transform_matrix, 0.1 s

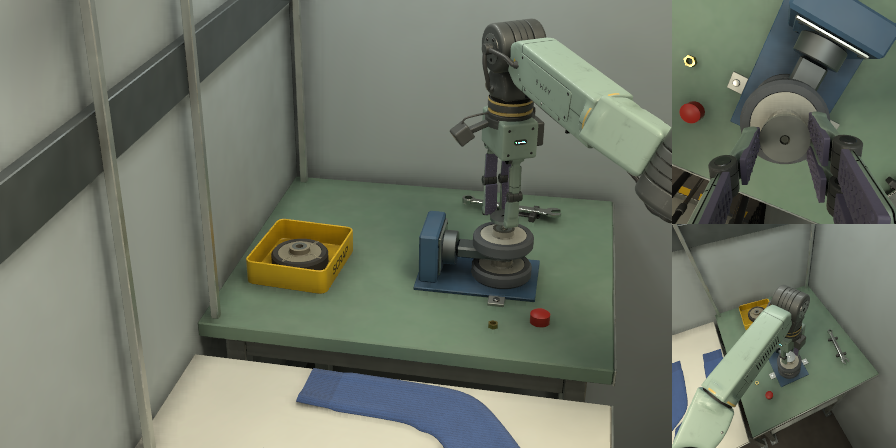R 684 -112 121, 0 1 -100, 36 -93 -1, 39. Camera 726 1209 766, 14 -88 -45, -99 -14 -3
matrix: 0.932 0.361 -0.001 0.684 0.361 -0.932 0.009 -0.112 0.002 -0.009 -1.000 0.121; gripper: 0.039

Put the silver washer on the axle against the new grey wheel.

matrix: 0.932 0.361 0.001 0.684 0.361 -0.932 0.000 -0.112 0.000 0.000 -1.000 0.110; gripper: 0.030
